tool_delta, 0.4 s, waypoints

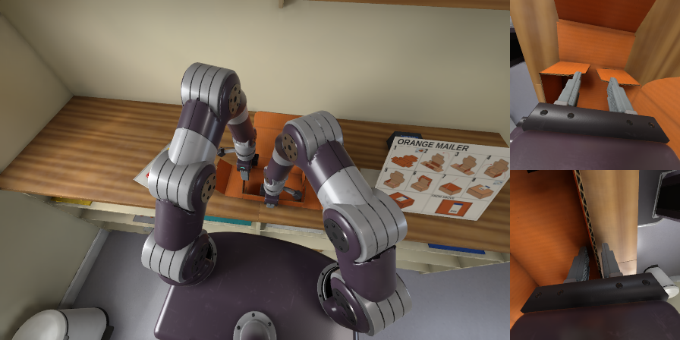R 66 765 332, 0 100 1, -18 1 -98, 26. L -33 699 436, 0 100 2, 20 -2 98, 49. Base. Head 12 58. Camera 785, 0 84 54, 100 0 0

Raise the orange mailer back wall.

R501497455500500501500 L500501506501500500501 B500500500
